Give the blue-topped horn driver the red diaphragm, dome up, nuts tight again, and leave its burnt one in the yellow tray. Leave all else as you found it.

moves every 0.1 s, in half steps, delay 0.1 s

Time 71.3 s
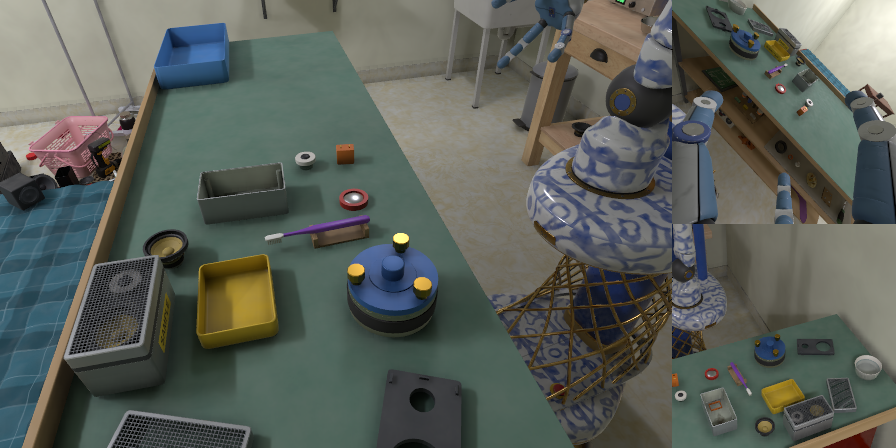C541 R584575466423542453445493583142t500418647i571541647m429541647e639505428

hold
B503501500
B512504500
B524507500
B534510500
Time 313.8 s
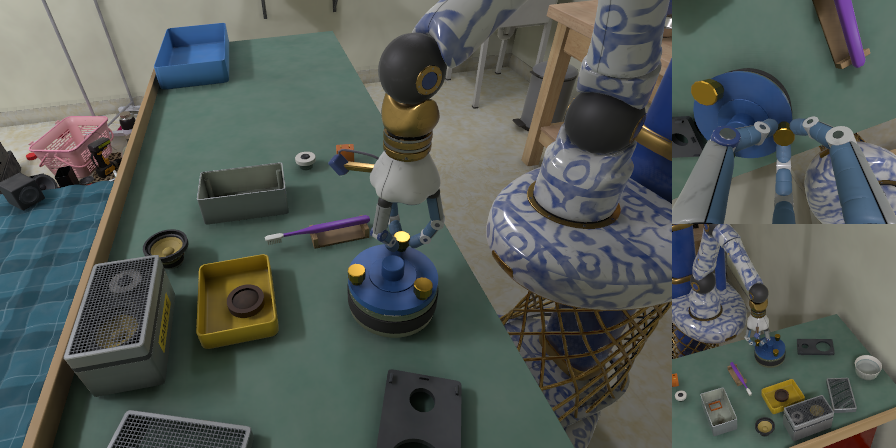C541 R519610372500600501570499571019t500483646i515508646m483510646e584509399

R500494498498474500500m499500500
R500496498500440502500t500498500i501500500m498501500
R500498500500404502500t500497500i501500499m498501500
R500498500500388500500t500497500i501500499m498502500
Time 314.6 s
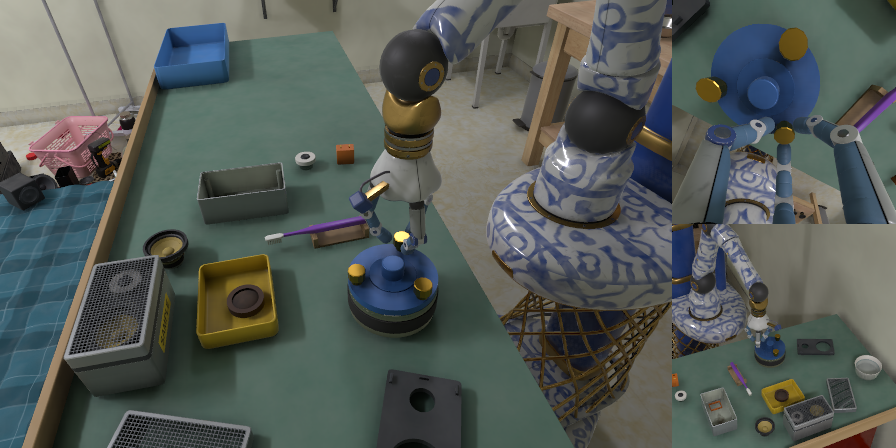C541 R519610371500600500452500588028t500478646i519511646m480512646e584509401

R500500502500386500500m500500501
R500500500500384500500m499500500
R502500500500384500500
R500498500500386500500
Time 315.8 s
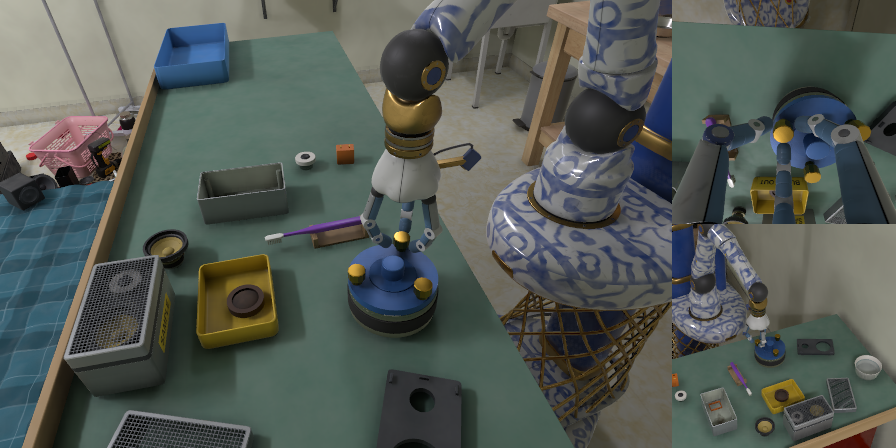C541 R520610372500600500492500400030t500477646i520511647m480512646e582509405

R500500500500386500500
R500498500498386502500
R500498500498384502500
R502500500500384500500
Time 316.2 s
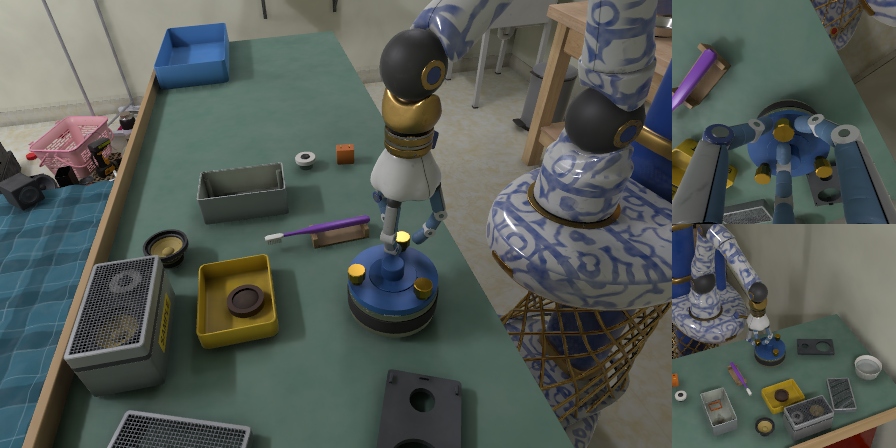C541 R520610372500600500570500429030t500477646i520511647m480512646e582508406

R502502500500384500500
R500502502500386502500
R500502502500394502500
R500502500500432500500
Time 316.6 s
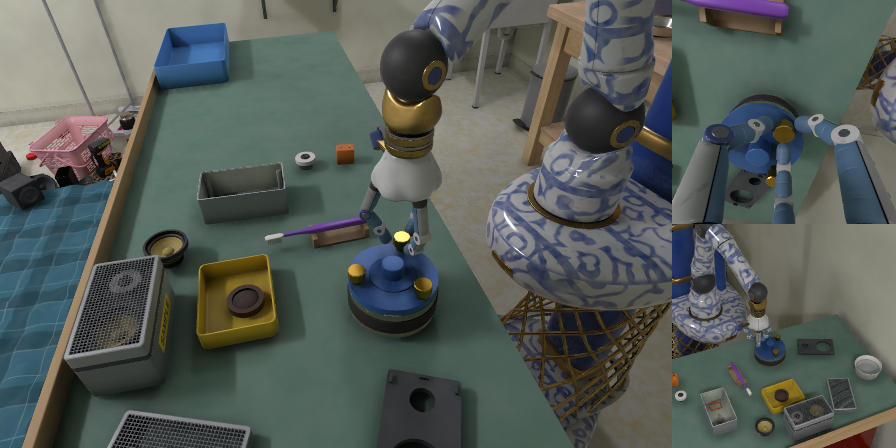C541 R520610372500600500600500504030t500477646i520511647m480512646e581509407

hold
hold
hold
Rt500505500i495498500m504498500
hold
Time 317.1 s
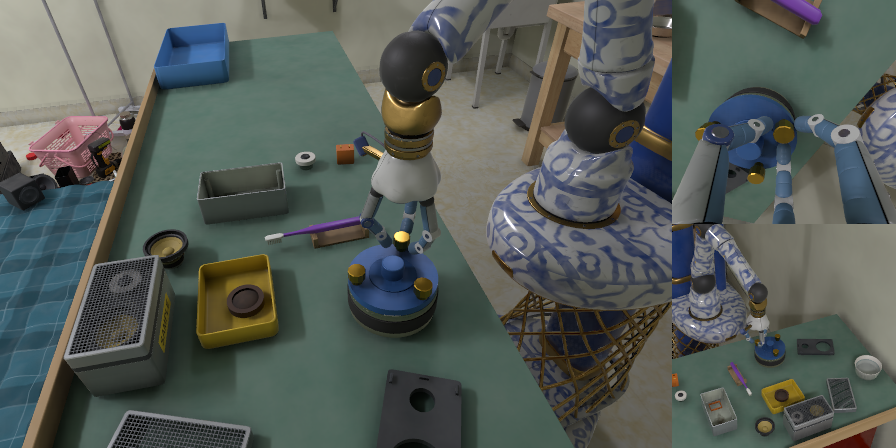C541 R520610372500600500599500515030t500477646i520511647m480512646e580509408

R500498500500502500500i495498500
R500498500500504500500t500499500i499499500m504498500
R500500500500506500500t500499500
R500500500500514500500m504498500
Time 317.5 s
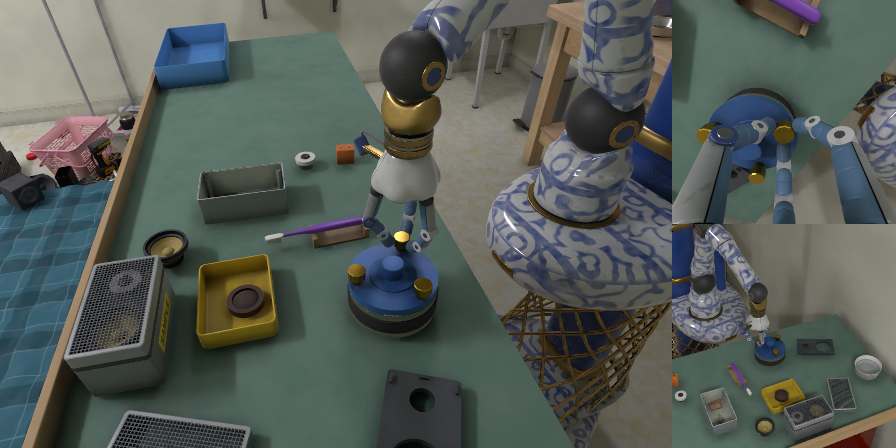C541 R520610372500600500599500513023t500480647i517510647m484510647e581509408

R500500500500552500500t500506498i493496497m505497498
R500500500500592500500t500511496i486492493m510494494
R500500500500612500500t500515493i481489489m516490490
R500500500500616500500t500515493i480490489m517489489
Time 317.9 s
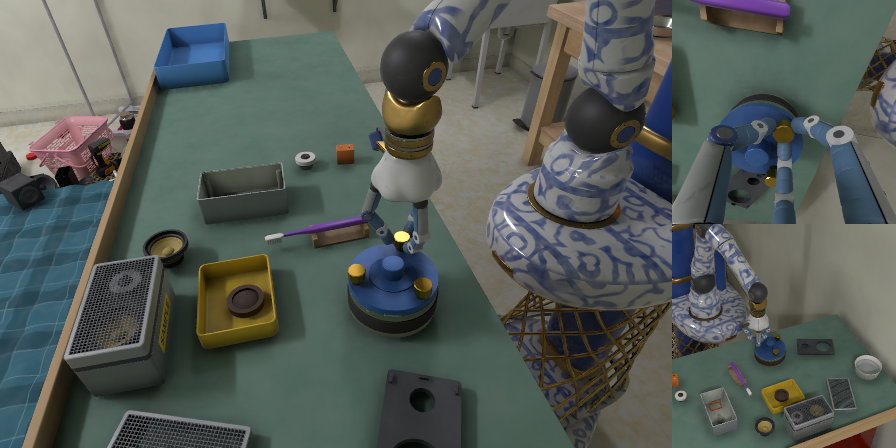C541 R520610372500600500594500466020t500482646i516508647m486510646e581509407

R500498500500616498500
R500498500500616498500
R500498500500616500500
R500498500500616500500
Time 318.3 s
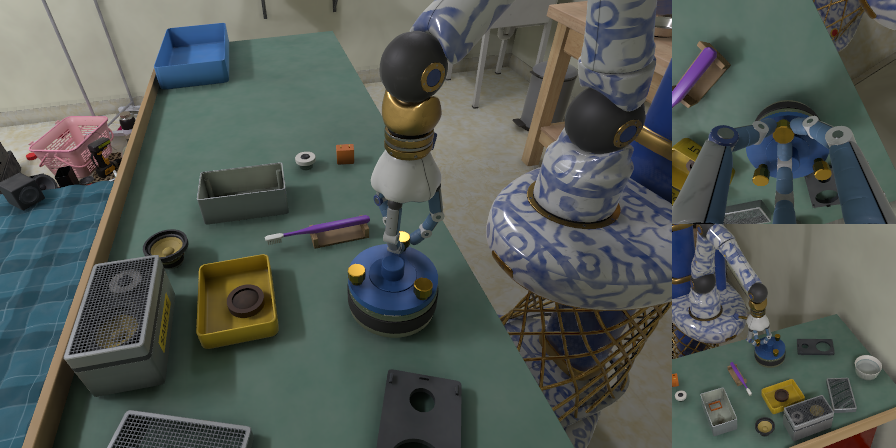C541 R520610372500600500536500407019t500482646i515508646m486509646e582509405

R500498500500618498500
R502498500500618498500
R502498500500616500500
R502498500500616500500
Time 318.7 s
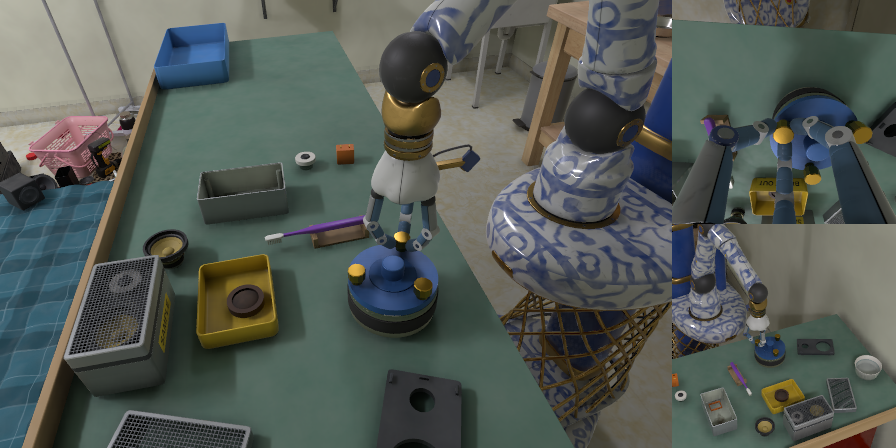C541 R520610372500600500452500412019t500482646i515508646m486509646e582508404

R502498500500616500500
R502498500500616498500
R502498500500616498500
R500498500500616500500m516487489
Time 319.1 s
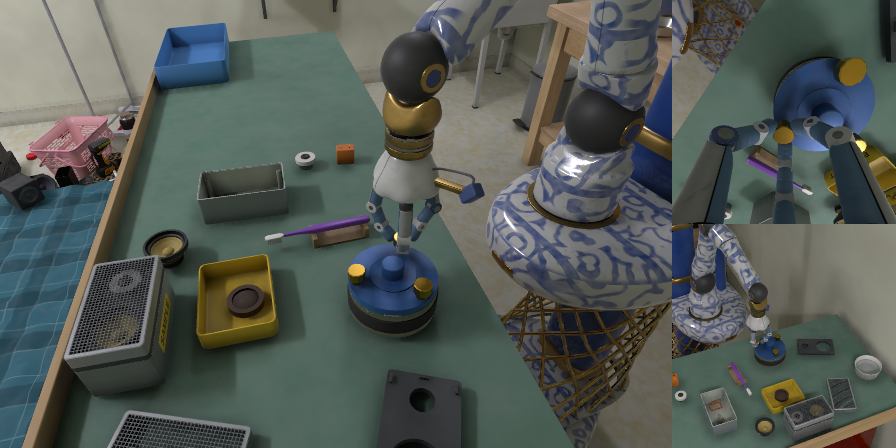C541 R520610372500600500402500479019t500482646i515508646m486510646e583509403

R502498498500616500500
R502498498500618500500
R500498500500618500500
R502498500500616500500
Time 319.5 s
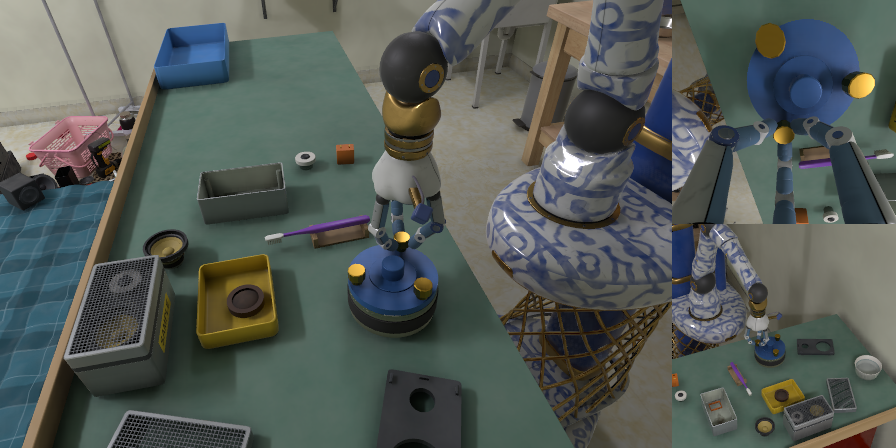C541 R520610372500600500421500561019t500483646i515509646m486509646e583509402

R502498498500616500500
R500498498500616500500
R500498498500616500500
R500498498500616500500i480491489m516488490
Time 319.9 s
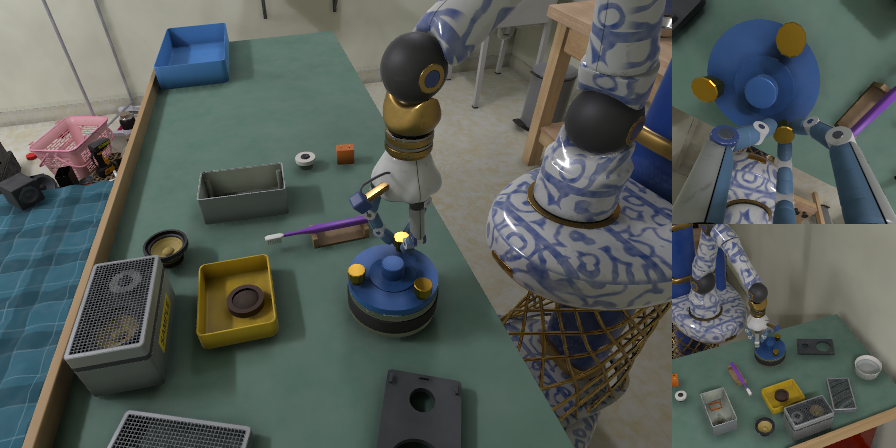C541 R520610372500600500495500600019t500483646i515509646m486509646e584509401

R500498500500616500500
R500498500500608500500
R500498500500568500500
R500498498500526500500
